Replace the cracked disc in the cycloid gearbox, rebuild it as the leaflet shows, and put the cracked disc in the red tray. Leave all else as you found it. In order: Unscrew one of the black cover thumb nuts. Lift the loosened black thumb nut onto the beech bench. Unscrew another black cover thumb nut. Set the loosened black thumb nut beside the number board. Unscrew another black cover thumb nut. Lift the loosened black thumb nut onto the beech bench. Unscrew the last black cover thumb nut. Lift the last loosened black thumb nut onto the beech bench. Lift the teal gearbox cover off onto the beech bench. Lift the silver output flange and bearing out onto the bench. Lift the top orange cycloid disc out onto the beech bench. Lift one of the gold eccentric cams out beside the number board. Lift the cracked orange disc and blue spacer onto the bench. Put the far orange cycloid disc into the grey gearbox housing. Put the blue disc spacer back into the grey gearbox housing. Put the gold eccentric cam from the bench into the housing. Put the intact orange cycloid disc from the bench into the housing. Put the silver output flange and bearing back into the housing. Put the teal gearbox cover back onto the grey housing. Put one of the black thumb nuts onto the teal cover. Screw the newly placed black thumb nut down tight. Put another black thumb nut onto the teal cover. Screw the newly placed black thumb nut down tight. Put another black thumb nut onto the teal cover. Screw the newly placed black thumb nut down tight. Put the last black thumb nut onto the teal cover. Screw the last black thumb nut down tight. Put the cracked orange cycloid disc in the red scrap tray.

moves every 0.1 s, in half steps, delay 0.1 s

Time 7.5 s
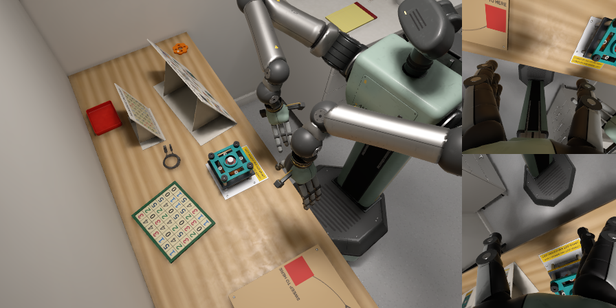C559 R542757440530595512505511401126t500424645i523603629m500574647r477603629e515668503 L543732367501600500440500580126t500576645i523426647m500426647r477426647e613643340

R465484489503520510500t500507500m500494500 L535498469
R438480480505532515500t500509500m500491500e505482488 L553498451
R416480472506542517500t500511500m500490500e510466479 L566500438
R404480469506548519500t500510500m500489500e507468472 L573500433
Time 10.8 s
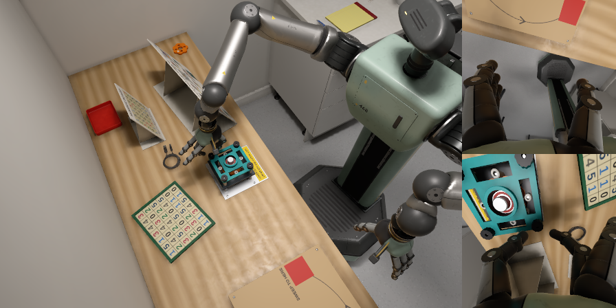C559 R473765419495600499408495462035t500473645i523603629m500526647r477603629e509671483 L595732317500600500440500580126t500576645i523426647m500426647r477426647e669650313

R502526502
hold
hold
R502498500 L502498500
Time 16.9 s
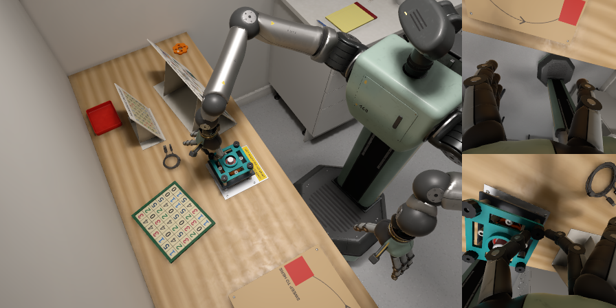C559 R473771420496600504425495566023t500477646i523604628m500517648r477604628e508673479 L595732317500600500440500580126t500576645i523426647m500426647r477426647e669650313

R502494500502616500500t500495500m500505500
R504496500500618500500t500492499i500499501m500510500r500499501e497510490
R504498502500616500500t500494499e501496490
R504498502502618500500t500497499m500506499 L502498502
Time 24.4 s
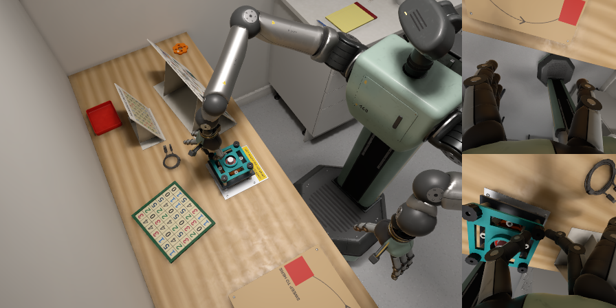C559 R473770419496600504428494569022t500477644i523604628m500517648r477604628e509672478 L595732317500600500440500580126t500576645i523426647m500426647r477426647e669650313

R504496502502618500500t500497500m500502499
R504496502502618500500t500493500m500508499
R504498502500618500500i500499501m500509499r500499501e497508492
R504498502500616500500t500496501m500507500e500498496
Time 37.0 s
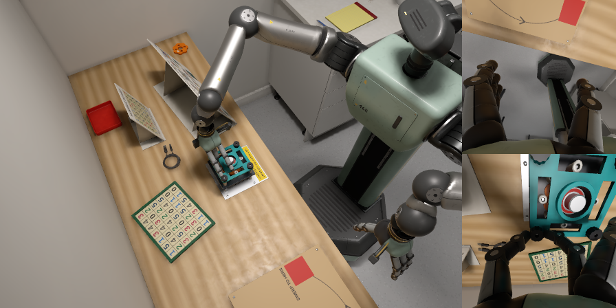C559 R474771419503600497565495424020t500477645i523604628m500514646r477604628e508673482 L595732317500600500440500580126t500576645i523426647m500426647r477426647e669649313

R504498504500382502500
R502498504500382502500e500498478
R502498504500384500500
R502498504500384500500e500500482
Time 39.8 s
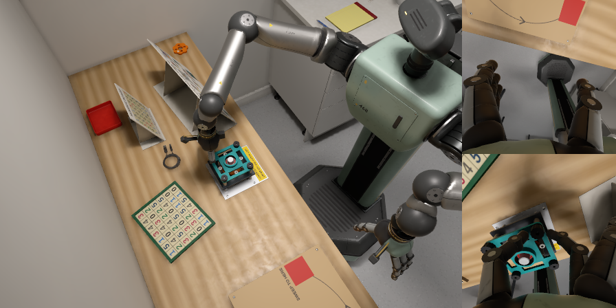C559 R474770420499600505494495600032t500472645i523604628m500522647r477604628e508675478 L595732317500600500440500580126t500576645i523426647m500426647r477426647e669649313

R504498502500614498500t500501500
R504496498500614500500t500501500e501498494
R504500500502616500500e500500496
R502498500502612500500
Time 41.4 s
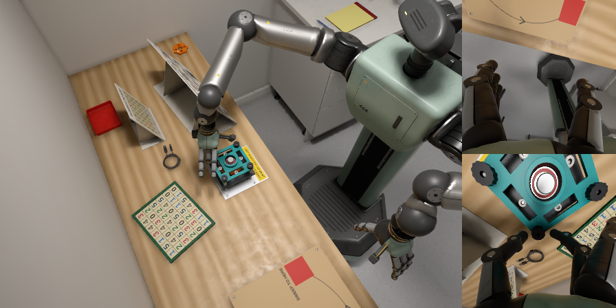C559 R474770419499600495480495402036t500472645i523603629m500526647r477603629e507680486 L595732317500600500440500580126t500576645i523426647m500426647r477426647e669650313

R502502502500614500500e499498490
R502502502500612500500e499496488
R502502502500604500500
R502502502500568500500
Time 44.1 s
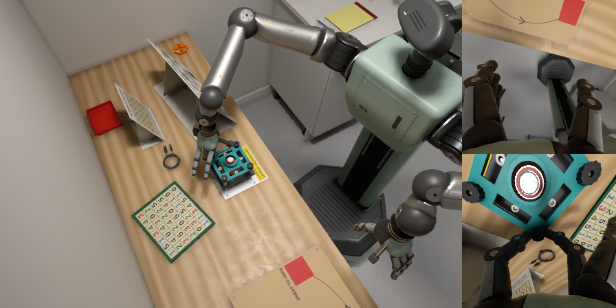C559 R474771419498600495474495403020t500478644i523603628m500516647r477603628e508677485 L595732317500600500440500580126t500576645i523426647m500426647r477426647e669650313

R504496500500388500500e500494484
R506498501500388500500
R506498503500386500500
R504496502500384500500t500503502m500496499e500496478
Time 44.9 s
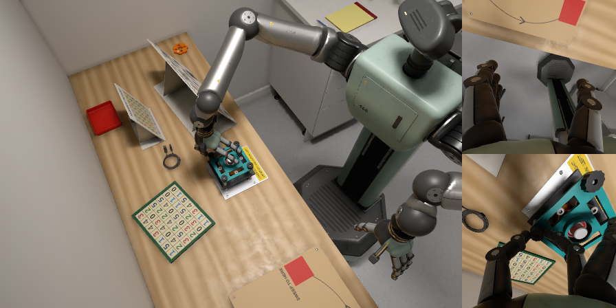C559 R474770419505600499599495487021t500477646i523603628m500515647r477603628e508673480 L595732317500600500440500580126t500576645i523426647m500426647r477426647e669650313

R504500502500384500500t500508498m500492497e500498478
R504502502500388500500e500500484
R502500502500388502500e499500486
R502500502500388502500t500500497m500496498
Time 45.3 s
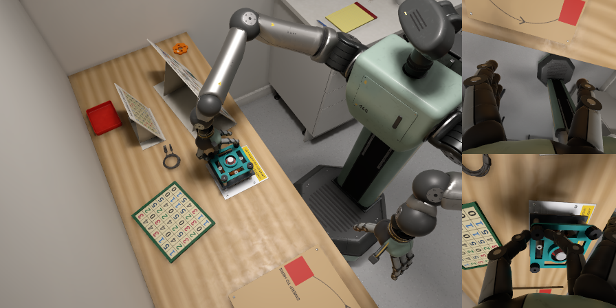C559 R474770419504600503575495566020t500478647i523603628m500515648r477603628e509672477 L595732317500600500440500580126t500576645i523426647m500426647r477426647e669650313

R502500502500386500500t500498498m500495498e501500492
R502498502500386500500t500497498m500493498e498506498
R502498502500388502500t500500497m500492497
R500498500500386502500t500503497e500500504
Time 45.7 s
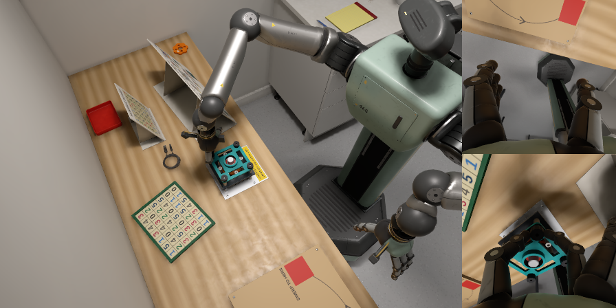C559 R474770420500600506501494600022t500476645i523603628m500515647r477603628e509672476 L595732317500600500440500580126t500576645i523426647m500426647r477426647e669650313

R500498498500386500500t500506498m500492497e497506506
R500498498498386500500
R502498498498394500500
R504498498500434500500t500504502m500497499
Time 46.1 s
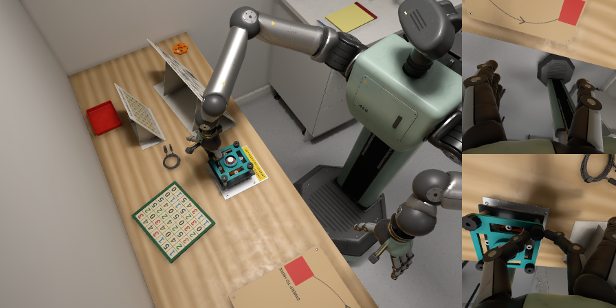C559 R473771420496600504425495566020t500477643i523603628m500515647r477603628e509671478 L595732317500600500440500580126t500576645i523426647m500426647r477426647e669649313

R504498498500476500500m500495499
Rt500504502m500493498
R502498500t500504502m500493498
R502496500
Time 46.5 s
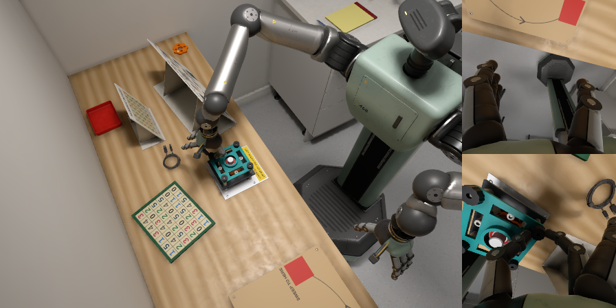C559 R473770419495600503409495541021t500479645i523603628m500517648r477603628e510670479 L595732317500600500440500580126t500576645i523426647m500426647r477426647e669650313

R502488500t500503500
R502476500500504500500
R502456502498526500500
R502438502498554500500
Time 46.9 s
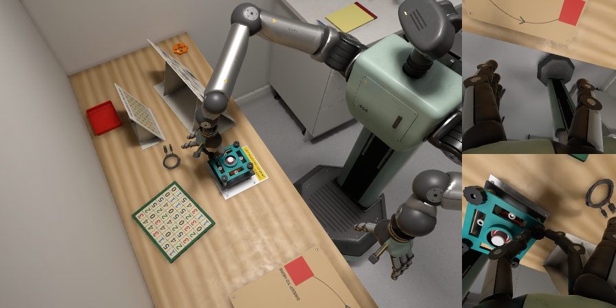C559 R473768419496600502410495542021t500479647i523603628m500517648r477603628e510669479 L595732317500600500440500580126t500576645i523426647m500426647r477426647e669650313

R500424502498576500500
R498418504500586498500
R496418504500588496500e518464482
R494418501500588498500e522456476
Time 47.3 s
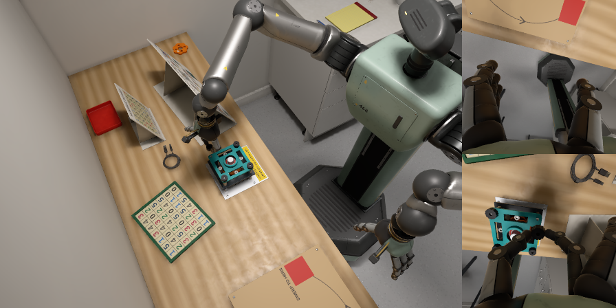C559 R473753420497600503441496581021t500478647i523603628m500517648r477603628e512665480 L595732317500600500440500580126t500576645i523426647m500426647r477426647e669650313

R489434505500574498500e520462476
R485452509500560498500e514476475
R479486510502550500500e502498478
R475516510502548500500
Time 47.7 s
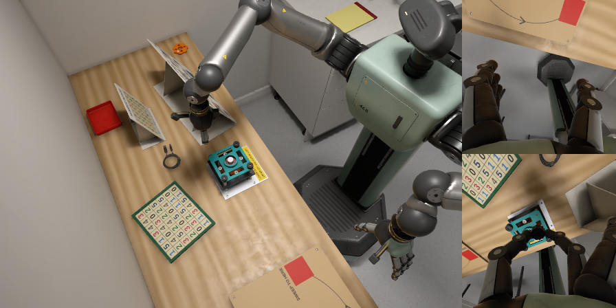C559 R471739420500600503494497600021t500478647i523603628m500517648r477603628e516657477 L595732317500600500440500580126t500576645i523426647m500426647r477426647e669650313

R475546512502562498500
R473566512502580498500
R475578512502588500500
R477582510502584500500
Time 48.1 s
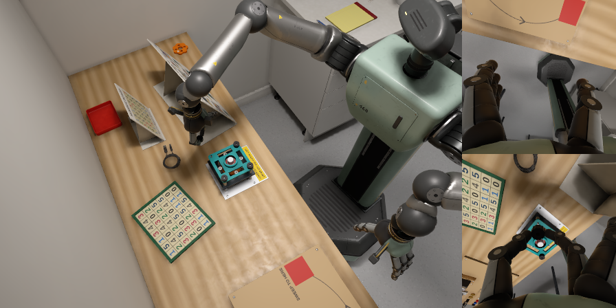C559 R465747422502600504541495591021t500478647i523603628m500517648r477603628e512664474 L595732317500600500440500580126t500576645i523426647m500426647r477426647e669650313

R479588510502554500500
R479596510500522500500
R481598508
R483598508
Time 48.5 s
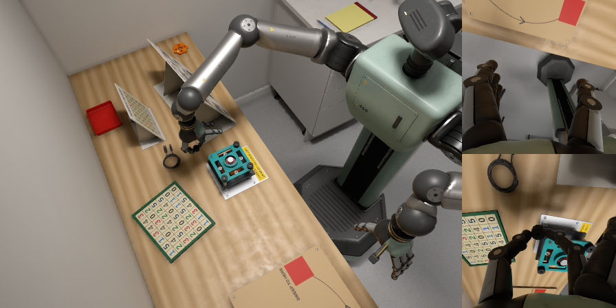C559 R459767424504600504574494567021t500478647i523603628m500517648r477603628e507676473 L595732317500600500440500580126t500576645i523426647m500426647r477426647e669650313

R485592509
R487586507
R494564503
R498542502
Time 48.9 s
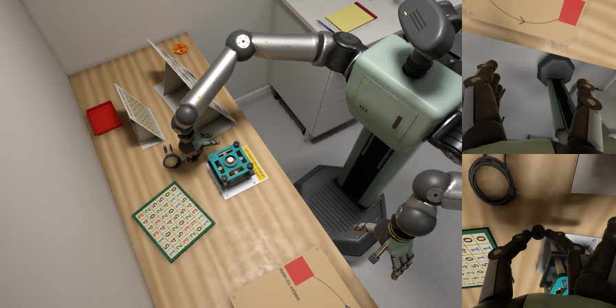C559 R456788426504600504574494567021t500478647i523603628m500517648r477603628e505688470 L595732317500600500440500580126t500576645i523426647m500426647r477426647e669650313

R502532502e497534494
R504526502
R502514502
Rt500500498m500495499
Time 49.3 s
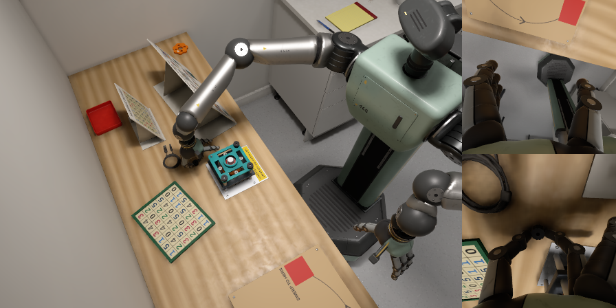C559 R455795426504600504574495567020t500479647i523603628m500517648r477603628e504694469 L595732317500600500440500580126t500576645i523426647m500426647r477426647e669650313

Rt500496498m500492498
hold
Rt500497498
Rm500492498
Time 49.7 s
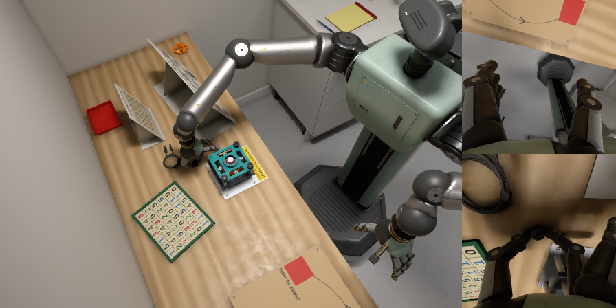C559 R455796426504600503574495567021t500478644i523603628m500516648r477603628e504694469 L595732317500600500440500580126t500576645i523426647m500426647r477426647e669650313

Rt500501500m500493498
Rm500495498
Rt500502500m500499499
Rt500501500m500501500
Rt500499500m500501500
Rm500501500
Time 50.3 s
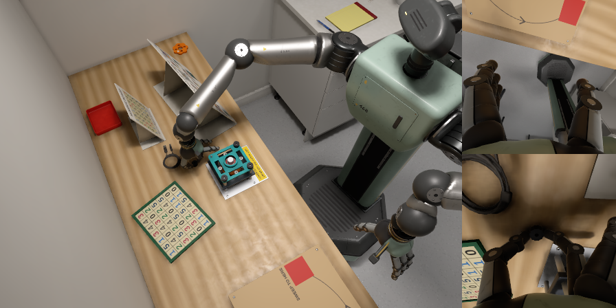C559 R455796426504600503574495567022t500476644i523603628m500515647r477603628e504695469 L595732317500600500440500580126t500576645i523426647m500426647r477426647e669650313

Rt500498500m500501500
R504498502t500496500m500503500
R504480502t500491501m500508500
R502458500t500489501m500511499
R504428496t500493501
R511406493t500498500m500504499
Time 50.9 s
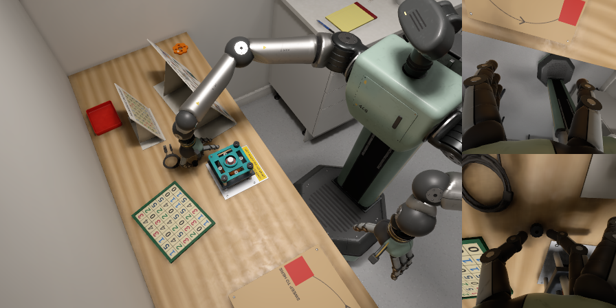C559 R455792426504600503574495567035t500470644i523603628m500522647r477603628e504692470 L595732317500600500440500580126t500576645i523426647m500426647r477426647e669650313

R522396484t500501500m500501500
R528396477502502500500t500503500e513444489
R533418473502524500500e514450483
R533440469502548502500t500504500e513458485
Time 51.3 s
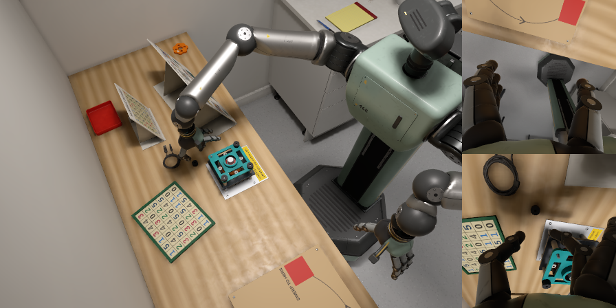C559 R459771423503600503574495567041t500468645i523603628m500526647r477603628e506681472 L595732317500600500440500580126t500576645i523426647m500426647r477426647e669650313

R531460473502572502500e511468489
R526468476502588504500t500503500e507478489
R526476478502594504500e507482491
R529478475500598504500e505486490
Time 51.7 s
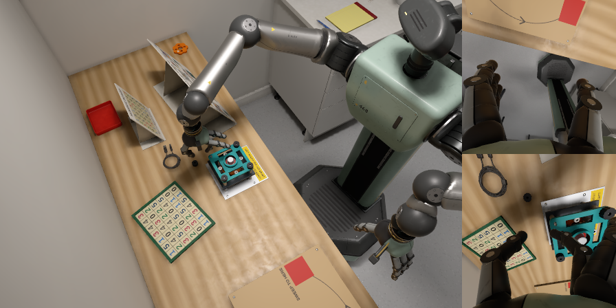C559 R465761416502600503597497524038t500471645i523603628m500526647r477603628e509673471 L595732317500600500440500580126t500576645i523426647m500426647r477426647e669650313

R530482475500598502500e505488490
R530486475500596502500e505490490
R531490473500598502500e505490486
R531494473498596502500e503494488
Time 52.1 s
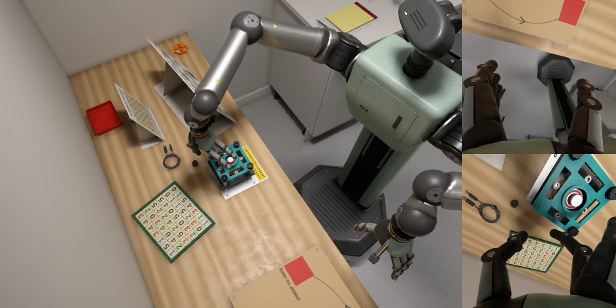C559 R470758410501600502588500453036t500472645i523603628m500526647r477603628e510670470 L595732317500600500440500580126t500576645i523426647m500426647r477426647e669650313

R531496473498596502500e501498488
R531498473498598502500e501500486
R531502473498596502500e499506486
R531506471498598502500e501502484
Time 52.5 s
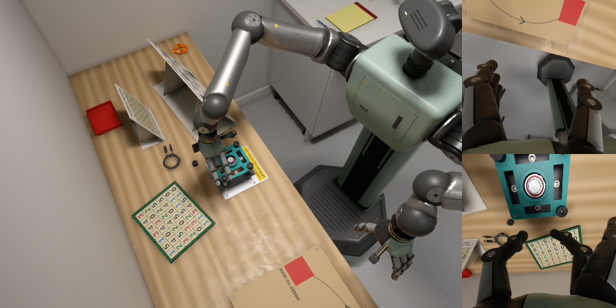C559 R477757404499600500536501407036t500472645i523603628m500526647r477603628e510668469 L595732317500600500440500580126t500576645i523426647m500426647r477426647e669650313

R531512473496598502500e497508486
R528516477496596502500e493520489
R524524480494598499500e495516487
R520530484494596499500e497514488
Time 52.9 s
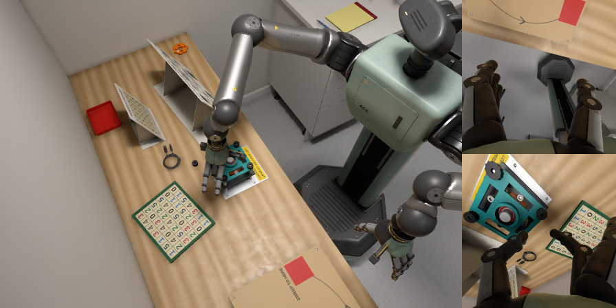C559 R483760398497600499465498406036t500472645i523603628m500526647r477603628e510670466 L595732317500600500440500580126t500576645i523426647m500426647r477426647e669649313

R515532489496580500500e493522489
R509530495496560500500e490528495
R504520500496536500500
R502508502
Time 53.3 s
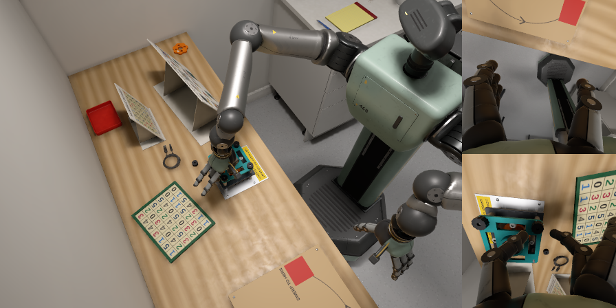C559 R486767395496600498418495443036t500472645i523603628m500526647r477603628e509674465 L595732317500600500440500580126t500576645i523426647m500426647r477426647e669649313

R502500502500502500500
hold
hold
R502510502
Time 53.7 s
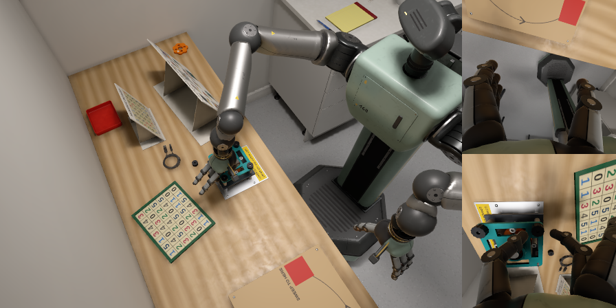C559 R486768395496600498415495448036t500472645i523603628m500526647r477603628e508675465 L595732317500600500440500580126t500576645i523426647m500426647r477426647e669650313

R500520504
R500516504
R500506502
R502500502
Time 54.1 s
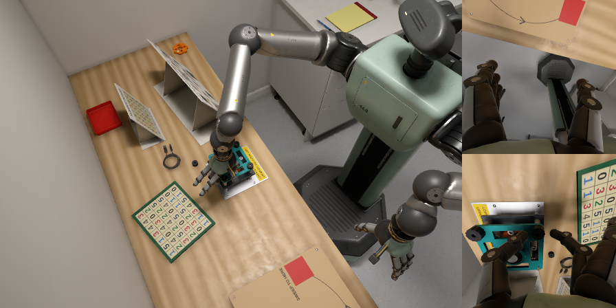C559 R485771395496600498415495448036t500472645i523603628m500526647r477603628e508677465 L595732317500600500440500580126t500576645i523426647m500426647r477426647e669650313

hold
Rt500505500m500493500
Rt500507500m500488500
Rm500488500
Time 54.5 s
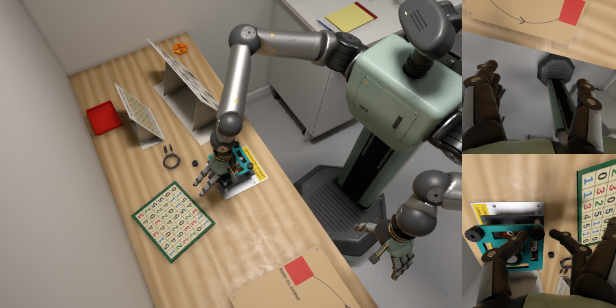C559 R486771395496600498415495447032t500474645i523603628m500523647r477603628e508677465 L595732317500600500440500580126t500576645i523426647m500426647r477426647e669650313

hold
Rm500494499
Rt500503500m500491498
Rt500505500m500487497
Rt500506500m500485496
Rt500507500m500483495
Rt500508499m500481493
hold
